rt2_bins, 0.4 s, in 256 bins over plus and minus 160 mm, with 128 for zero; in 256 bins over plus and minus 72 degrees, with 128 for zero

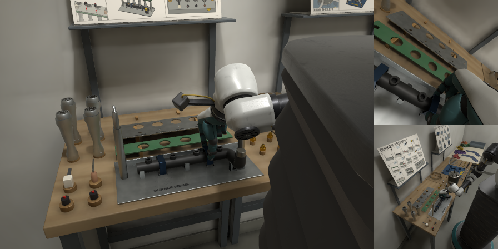R 236 -418 39, 2 1 -100, 39 -92 0, 18, tips 14 24 124, 15 67 125, 7 45 63, -10 43 56, -22 41 51. Base. Camera 188 159 393, 15 -89 -44, -99 -16 -2

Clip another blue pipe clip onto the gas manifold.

0 127 128 130 128 128 128 248 128 128 128 128 128 128 128 128 128 128 128 128 128 128 128 128 128 128
